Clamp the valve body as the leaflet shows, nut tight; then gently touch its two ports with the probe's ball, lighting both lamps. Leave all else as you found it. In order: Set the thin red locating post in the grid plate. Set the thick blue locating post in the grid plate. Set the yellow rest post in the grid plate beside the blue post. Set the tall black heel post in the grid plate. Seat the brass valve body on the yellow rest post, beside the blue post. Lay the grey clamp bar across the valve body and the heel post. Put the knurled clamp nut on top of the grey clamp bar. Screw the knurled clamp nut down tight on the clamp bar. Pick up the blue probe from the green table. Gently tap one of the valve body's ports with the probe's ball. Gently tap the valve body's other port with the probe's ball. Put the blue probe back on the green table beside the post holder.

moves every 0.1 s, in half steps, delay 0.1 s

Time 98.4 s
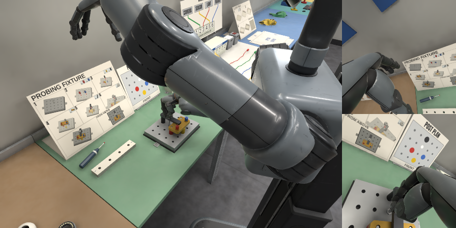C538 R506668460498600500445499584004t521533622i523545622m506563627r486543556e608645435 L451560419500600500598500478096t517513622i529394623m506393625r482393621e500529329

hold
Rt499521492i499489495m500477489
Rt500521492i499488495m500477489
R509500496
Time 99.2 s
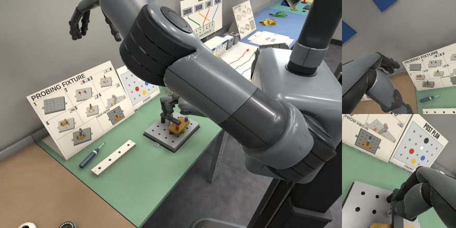C538 R505668460497600500445498584002t520534622i523545623m506560627r487542558e607645436 L451560419500600500598500478096t517513622i529394623m506393625r482393621e500529329

Rt495479502i502523501m500515498r500500506
Rt497487500i501515499m500510499r500500504
Rt499497500m500503500
Rt500502500
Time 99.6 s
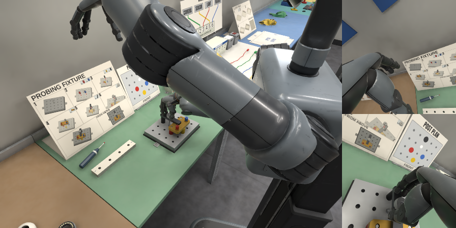C538 R507668460497600500445499584043t516515624i526574626m506576624r487541566e608645435 L452559419500600500598500478096t517513622i529394623m506393625r482393621e500529329

Rt501503500i500500499
Ri500499500
hold
hold
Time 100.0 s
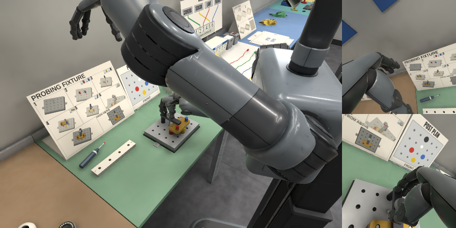C538 R506668460498600500445499584042t517517623i526576624m506576625r487540566e608645435 L452559419500600500598500478096t517513622i529394623m506393625r482393621e500529329

R501500502499496498500
R507500503500488496500
R509500503501478494500
R509500503501470497500
